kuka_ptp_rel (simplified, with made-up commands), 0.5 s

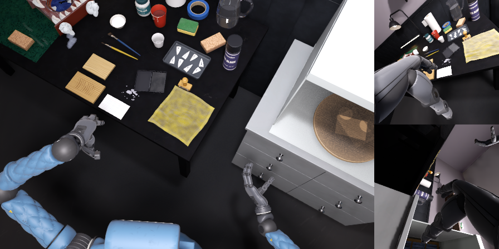R joints 96 98 -120 132 -85 -45 73, 537 -385 205, 95 -30 -5, 30 92 25, 96, tips 17 -13 122, 29 106 123, 6 107 125, -18 107 121. L joints 143 56 -80 113 91 -98 57, 540 255 452, 0 0 -100, -100 0 0, 96, tips 17 13 122, 29 -106 123, 6 -107 125, -18 -107 121. Torso joints 119. Camera 219 -129 1598, 34 5 -94, 13 -99 -1

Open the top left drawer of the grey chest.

R: PTP_REL {A1 -2.60, A2 3.40, A3 -5.26, A4 1.40, A5 0.66, A6 -13.27, A7 17.77}
L: PTP_REL {A1 0.06, A2 -0.04, A3 0.03, A4 -0.08, A5 0.03, A6 -0.05, A7 -0.03}
